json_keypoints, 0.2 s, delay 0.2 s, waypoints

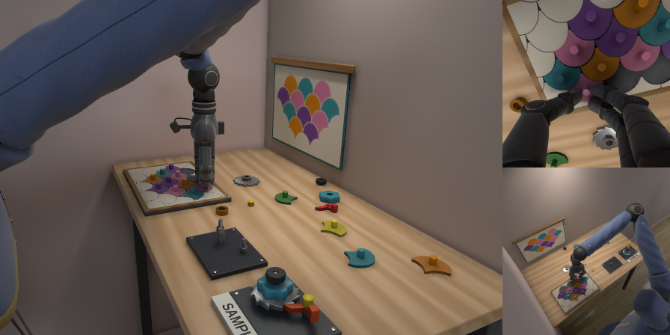R 623 17 37, 0 2 -100, 40 92 1, 11, tips 0 -18 176, 15 17 178, -15 13 177. Base. Camera 224 -878 395, 49 81 -32, 86 -51 2
{"arm": {"points": [623.4, 15.4, 157.4, 617.2, 3.1, 37.2, 629.3, 31.3, 37.6], "thumb": [0.0, -18.2, 175.9], "index": [15.2, 16.6, 178.0], "middle": [-15.2, 13.4, 177.0]}, "base": [0.0, 0.0, 0.000]}

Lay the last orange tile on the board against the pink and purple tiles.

{"arm": {"points": [637.3, -19.4, 196.4, 630.1, -35.0, 76.1, 644.8, -0.1, 76.6], "thumb": [0.0, -20.4, 176.9], "index": [15.2, 18.4, 178.1], "middle": [-15.2, 20.0, 178.0]}, "base": [-0.6, 0.6, 0.001]}
